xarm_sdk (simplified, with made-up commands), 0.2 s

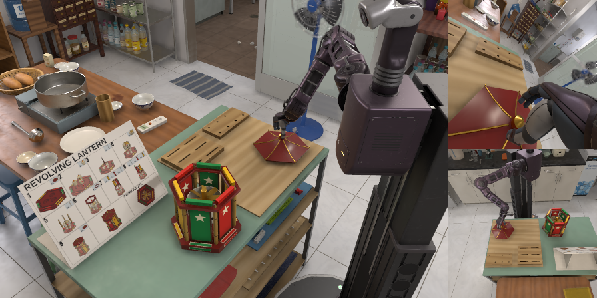R 225 -468 97, 0 1 -100, 29 -96 0, 49, tips 12 8 104, 20 70 105, 5 70 105, -8 33 56, -18 33 50. Base. Camera 405 853 1049, 3 -78 -62, -100 -3 0
arm.set_servo_cartesian([225.1, -468.3, 96.6, -179.8, -0.3, 16.8])
arm.set_gripper_position(514)
arm.move_thumb(12.2, 8.5, 104.5)
arm.move_index(19.9, 69.9, 105.1)
arm.move_middle(5.0, 69.8, 105.1)
arm.move_ring(-8.3, 33.3, 55.5)
arm.move_little(-17.5, 32.8, 50.2)
base.move(0.0, 0.0, 0.0)

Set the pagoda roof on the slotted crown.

arm.set_servo_cartesian([214.4, -471.2, 99.4, -179.8, -0.2, 15.5])
arm.set_gripper_position(512)
arm.move_thumb(12.3, 7.8, 104.5)
arm.move_index(19.9, 69.2, 105.1)
arm.move_ring(-8.3, 33.3, 55.6)
arm.move_little(-16.9, 32.2, 49.5)
